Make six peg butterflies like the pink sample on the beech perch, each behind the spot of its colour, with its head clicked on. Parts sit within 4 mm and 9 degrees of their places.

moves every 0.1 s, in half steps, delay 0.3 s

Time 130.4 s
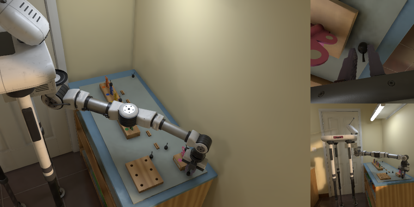C541 R571776435491600504590510458021e491711464

hold
hold
hold
hold
R500496500
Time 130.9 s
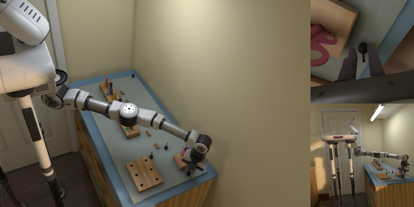C541 R571776435491600504590510457008e491711464

R500482500
R500460500
R500434500
R498414502
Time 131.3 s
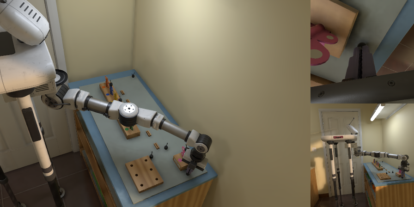C541 R570775435491599504590510457004e491710464

R493400505500498500500
R486404512500494500500
R473430523500490500500
R461458535498486500500
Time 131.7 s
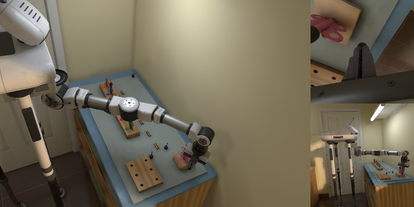C541 R570759436491600504590510458004e492701468

R452472540498484500500
R438478549498480500500
R423484561500476498500
R415488571498472498500
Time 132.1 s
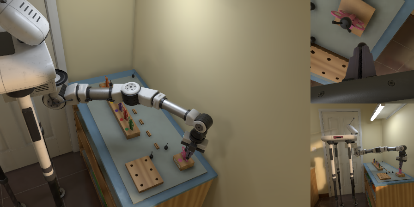C541 R563747442492600503594508466004e492693489

R413488573498470500500
R413488573498470500500
R413488571500472498500
R415488571500472498500
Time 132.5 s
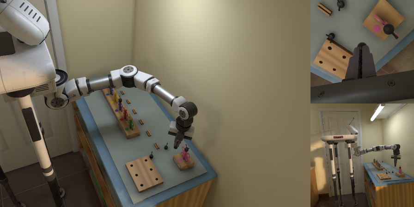C541 R546744455494600501599506484004e485689517

R415488571500470500500
R413488571498470500500
R413488571500470498500
R413488571500472498500
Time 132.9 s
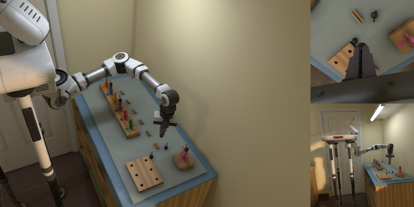C541 R528741469496600500600504504004e472684538

R415486571500472498500
R415488573500470498500
R415490571500470498500
R421498564500474498500
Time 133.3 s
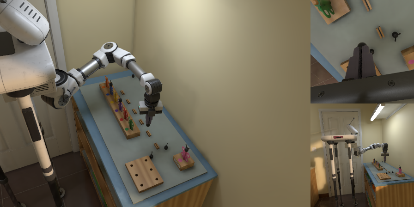C541 R511739484498600499597502524004e454681553

R432508558500478498500
R456524538500484500500
R480532519
R495526505
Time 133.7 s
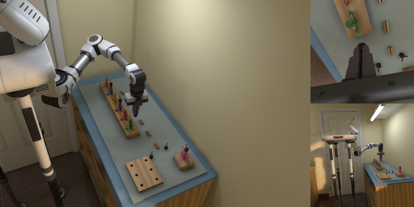C541 R494738497501600500591499542004e434679564

hold
hold
hold
R502510500
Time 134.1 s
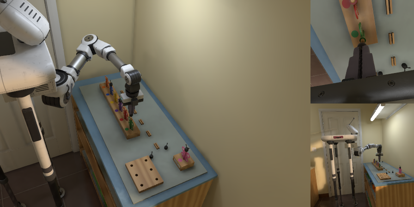C541 R491743500500600500589500545004e431681566

R502520500
R502528500
R500528500
R500524500
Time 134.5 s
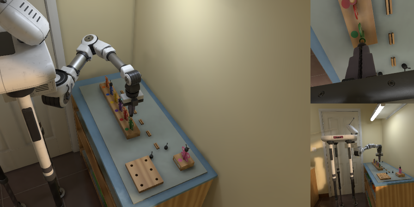C541 R492744500500600500589500545004e431682566

R500520500
R500520500
R500524500
R500526500502500500500
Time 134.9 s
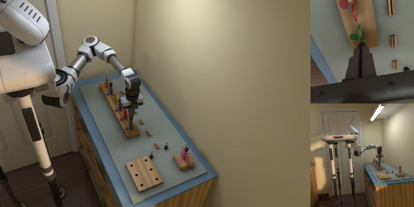C541 R492749500500600499589500545004e432684566

R500526502
R500528502
hold
hold
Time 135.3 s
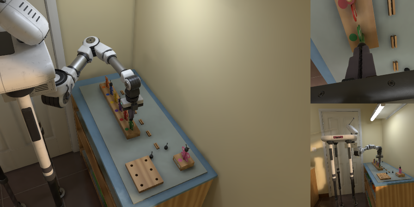C541 R492750499501600500589499545004e432684566

R500514502
R500504502500498502517
R500502502
R500502502500500500500
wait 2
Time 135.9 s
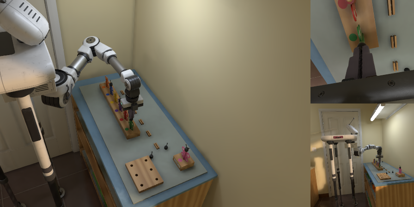C541 R492750499500600500589500545004e432684566

hold
R498496500
R498484500
R502468498
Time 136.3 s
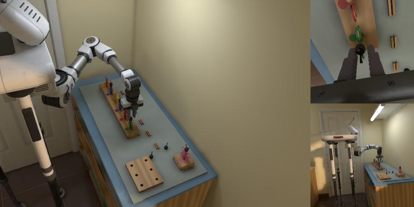C541 R492751500501600500589499545021e432684566

R511456486500506500500
R522456468500514500500
R539486446500522500500
R552522430500530500500
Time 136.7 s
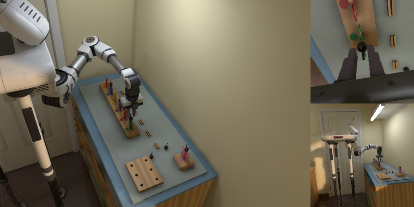C541 R492746499501600500589499545021e432682565

R557544423500534500500
R557550423500534500500
R555550423500532500500
R555552423500532500500
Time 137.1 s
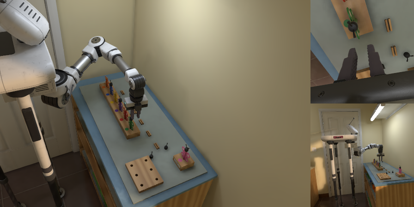C541 R501745488500600500596500529021e449683558

R555552423500532498500
R555550425500532498500
R550548432498530498500
R541546445498524500500
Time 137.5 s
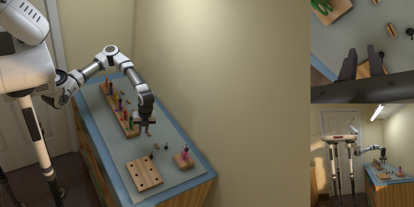C541 R512756472500600500600500506021e466689546

R527540464500516500500
R514532480500508498500
R505520493500504498500
hold
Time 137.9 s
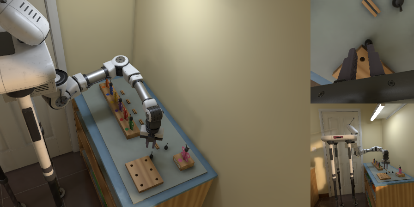C541 R521766459500600500599500486021e477695535

hold
hold
R500512498
R500524498498502500500
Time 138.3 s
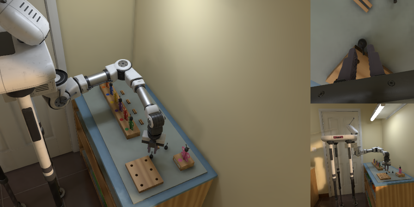C541 R522769458501600500599499484021e477697534

R500532500
R500532502500502500500
R500522500
hold
hold
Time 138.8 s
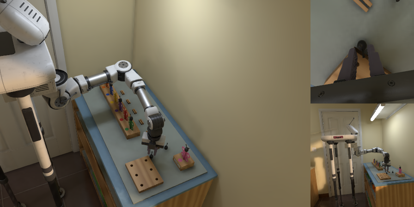C541 R522774458501600500598499483021e478700534

R500500500500500500480
hold
hold
hold
hold
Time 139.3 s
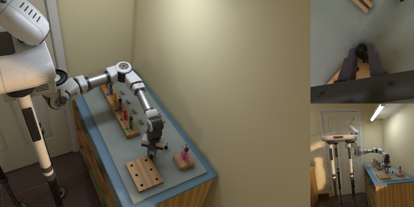C541 R522776457501600500598499482020e478700534

hold
R500500500
R500484500
R500462500
R500432500
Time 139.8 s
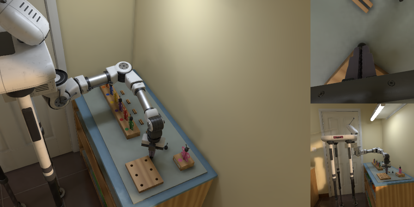C541 R523775457501600500598499482004e478700534

R498410502
R490396512500496500500e481452513
R478396528500490500500e468454529
R461418556500482502500
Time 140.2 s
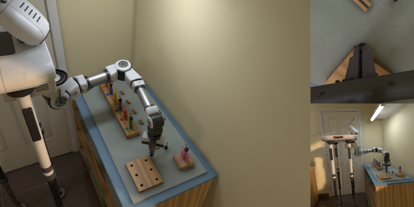C541 R523766457501600500598499482004e477694535

R446444581500476502500
R437464596500472502500
R437468598500470500500
R435472598500470502500
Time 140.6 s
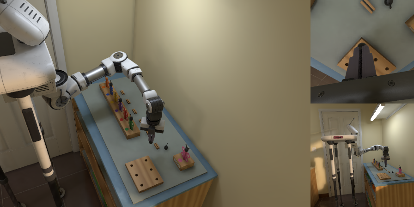C541 R517747466501600500600499491004e467685544

R434472599502470502500
R434472599502470502500
R435472598500468500500
R435474598500468500500
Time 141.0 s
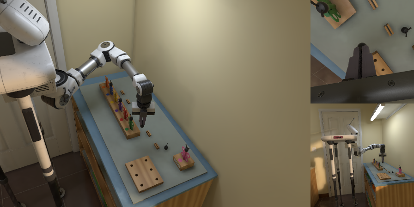C541 R504741485501600499599499512004e446681559

R437478598500470502500
R443502587500474502500
R454528571500480502500
R474544542502488500500
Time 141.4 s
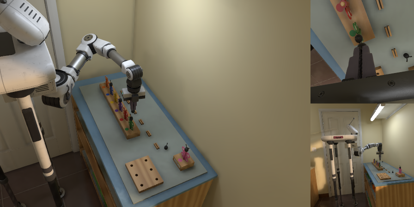C541 R490735506501600500594499534004e421680568

R491544517
R500528502
R500510500500500500500
hold
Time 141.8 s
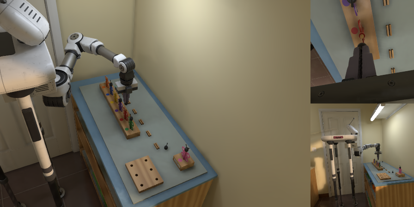C541 R482740518501600500589499545004e410684571

hold
R500510500
R500520502
R500528502
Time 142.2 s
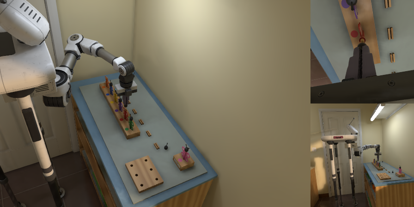C541 R482742518501600500589499545004e410685571

R502528502
R502524500
R500520500
R500520500
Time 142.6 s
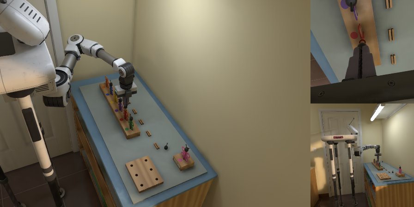C541 R482747518501600500589499545004e410687572

R500522500
R500524500
R500526502
R500528502
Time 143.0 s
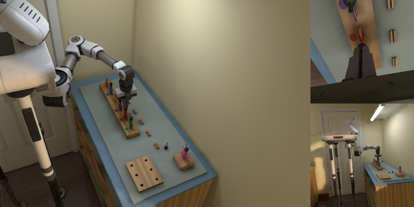C541 R482750518501600500589499545004e410688572

hold
hold
R500514500
R500502500500500502517
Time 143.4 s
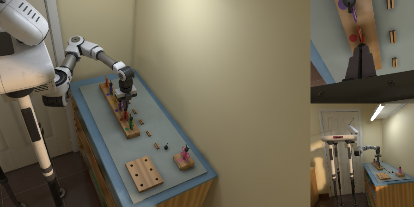C541 R482750518502600500589499545004e410688572

R500500500
R500500500
hold
hold
hold
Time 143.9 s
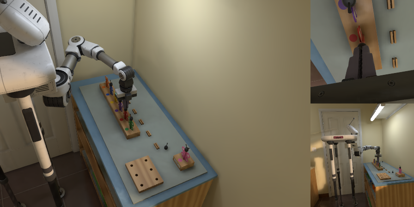C541 R482750518501600500589499545010e410688572

R500496500
R500482500
R505466497
R526456481500510500500
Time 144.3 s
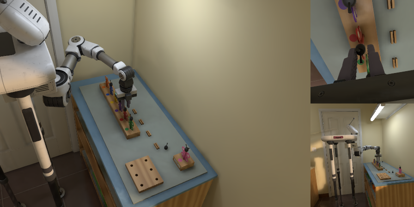C541 R482750518501600500589499545021e410688572

R550462463500520500500
R573486447500530500500
R585514437500536500500
R592530432500538500500
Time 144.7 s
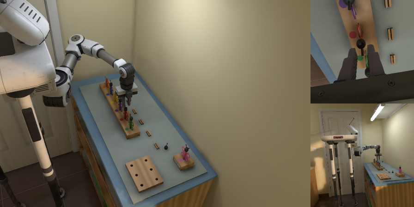C541 R486743516501600500591499541021e417684570

R592534432500538500500
R592532432500538500500
R592532432500540498500
R594532432500540498500
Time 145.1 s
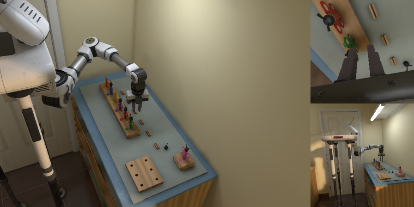C541 R503746503500600500598500517021e441687563

R592534432500538498500
R592534432500538500500
R590536434498538500500
R578548444498532498500
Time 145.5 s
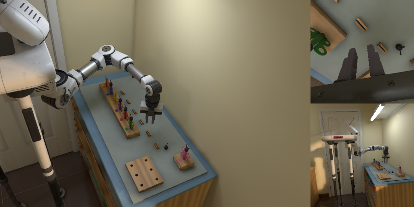C541 R522752489500600500599500489021e461692551

R561558457500526498500
R537558476500516498500
R518548491
R504528499
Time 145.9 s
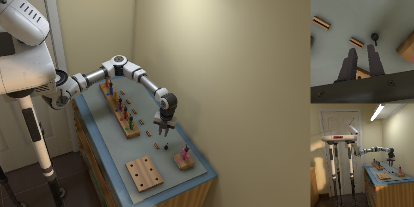C541 R539761476500600500594500466021e475698537

hold
R500500500
hold
R500502502
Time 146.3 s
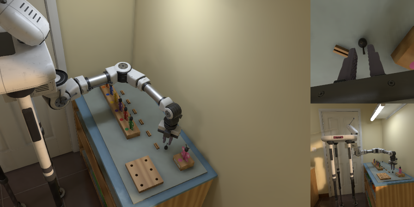C541 R543769474500600500592500461021e477702535

R500512500500498500500
R502524500500496500500
R502534500
R500534500
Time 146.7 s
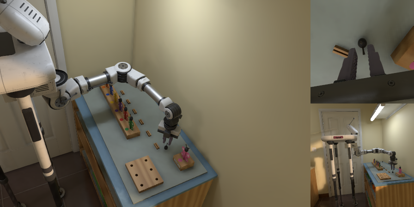C541 R543770474501600500592499462021e477702536

R500520500
R500506500
hold
R500502500500500500480
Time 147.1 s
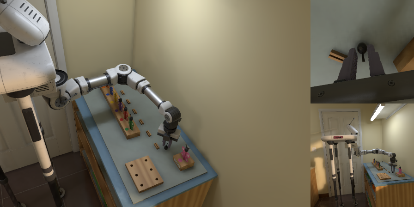C541 R543776474500600500593499463021e477705535

hold
R500500500
hold
R500500502
R495486505
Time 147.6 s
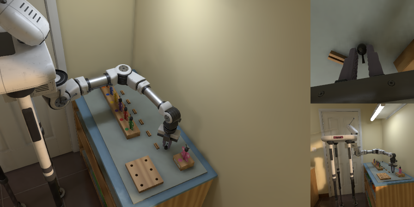C541 R543776474501600500593499463005e477705535

R488470512500496500500
R470456529500490500500
R452452548500486500500
R434456569500480500500e436480571
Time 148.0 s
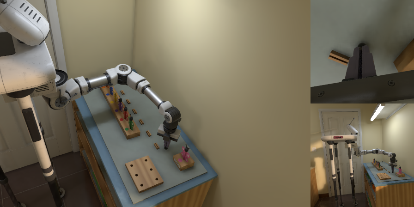C541 R542774475500600500593499463004e476703537

R424460577500476500500e425478573
R422464581500476502500e415476573
R422462581500476502500e412474565
R420462580500476502500
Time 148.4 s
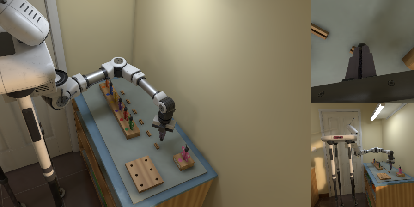C541 R531765486501600500597499474004e464698550

R420464580500474502500
R420462580500474502500
R422462581500476502500
R422462581500476502500
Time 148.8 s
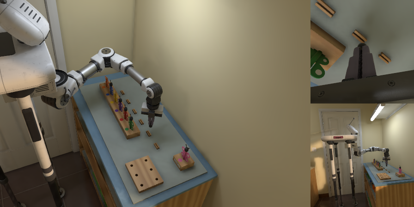C541 R515757502501600500600499491004e444693563

R422462581500476502500
R420462580502476500500
R420464580502476500500
R420464580500474502500
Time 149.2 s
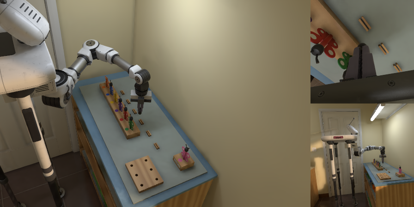C541 R499749518501600499600499509004e422689570

R422462581500474502500
R422462581500476500500
R422466579500476500500
R427488574500478502500
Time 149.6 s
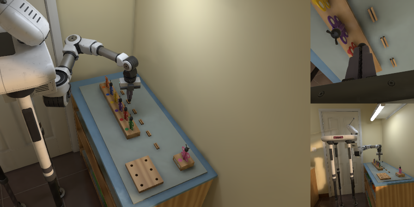C541 R483741535501600500596499527004e397686571

R439510564500482502500
R462530540500488502500
R484538517
R498528502
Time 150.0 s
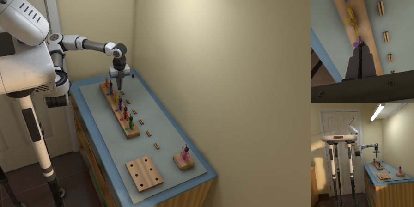C541 R467737551501600500591499542004e378687568

hold
hold
hold
R502510502
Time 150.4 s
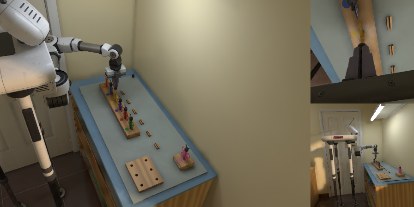C541 R464743554500600500589500545004e375689568

R500520502
R500526500
R500528500
R500524500
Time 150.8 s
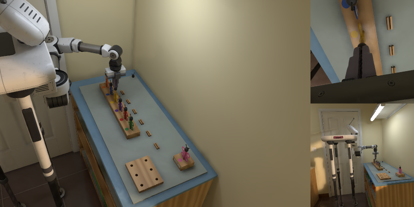C541 R464744554500600500589500545004e375690568

R500522502
R500520500
R500524500
R500526500
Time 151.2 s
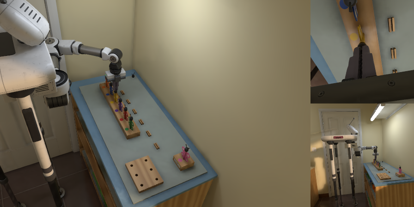C541 R464749554500600500589500545004e375693568

R500526502
R500526502500500500500
hold
hold
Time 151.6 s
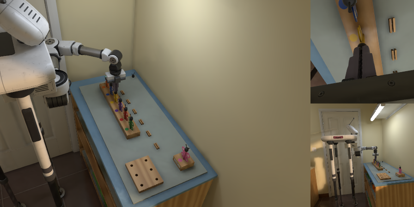C541 R464750554501600500589499545004e375693569

R500512500
R500502500500500502517
R500500500
hold
R500500500
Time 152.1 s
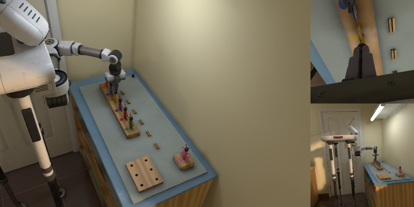C541 R464750554501600500589499545004e375693568

hold
hold
R500496500500500500503
R500482500
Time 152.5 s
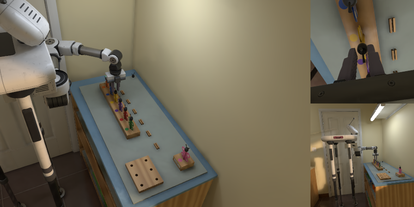C541 R464750554501600500589500545021e375693568

R501468504500502500500
R507464528500510498500
R514470556500520498500
R521492581501528496500
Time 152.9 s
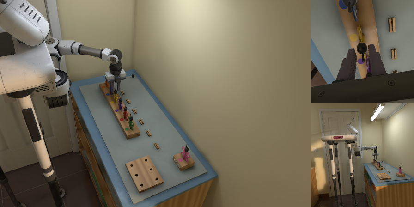C541 R464748554501600500589500545024e375692568

R526516597503534496500
R529532605503536496500
R529534605503538496500
R529534605501538496500
